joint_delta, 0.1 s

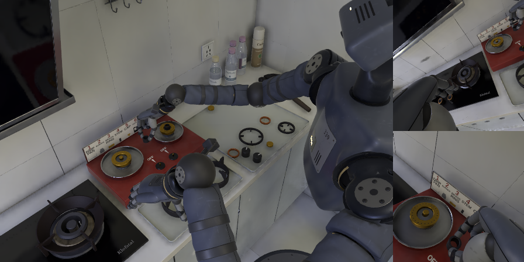R joints 32 37 -25 84 32 -64 45, 649 -313 148, 10 27 -96, 93 -37 -1, 8, tips 15 32 124, 15 65 126, 6 45 63, -10 43 56, -22 42 51. L joints 63 46 -46 123 61 -92 38, 494 150 365, 0 0 -100, -91 41 0, 96, tips 15 12 123, 21 -106 124, 4 -106 125, -13 -107 122, -28 -104 102. Torso joints 803. Base. Camera 357 603 1026, 8 -73 -67, -100 -8 -3

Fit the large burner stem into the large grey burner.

R585439463376541542392492t502516495i502484495m500500500r500500500l500500501 L500501500500501500500500 B500500500
